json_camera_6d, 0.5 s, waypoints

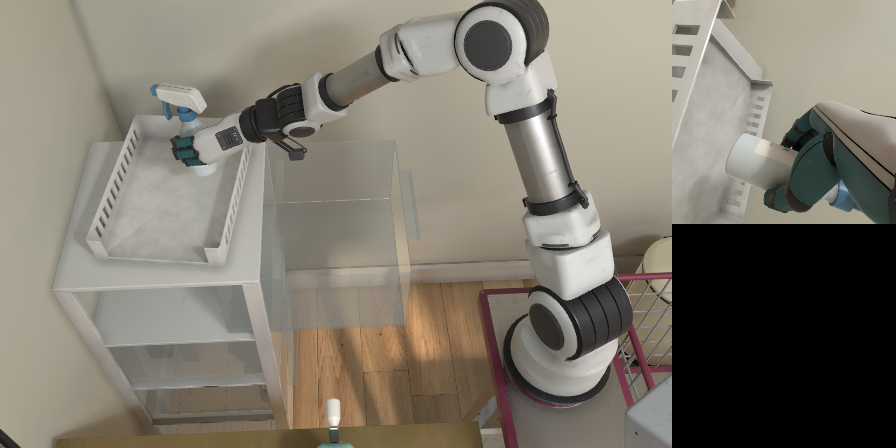R -261 -148 1257, -59 -14 79, -72 53 -44, 45, tips 15 15 125, 20 75 125, 4 75 125, -12 74 122. Camera 1260, -2 -62 -78
{"arm": {"position": [-0.261, -0.148, 1.257], "rotation": [0.359, 0.834, 0.420, -0.721, 0.533, -0.442], "gripper": 0.045, "thumb": [0.015, 0.015, 0.125], "index": [0.020, 0.075, 0.125], "middle": [0.004, 0.075, 0.125], "ring": [-0.012, 0.074, 0.122]}}

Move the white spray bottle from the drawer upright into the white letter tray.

{"arm": {"position": [-0.304, -0.106, 1.303], "rotation": [0.346, 0.773, 0.532, -0.641, 0.609, -0.467], "gripper": 0.030, "thumb": [0.014, 0.044, 0.118], "index": [0.020, 0.058, 0.122], "middle": [0.004, 0.066, 0.123], "ring": [-0.012, 0.069, 0.121]}}
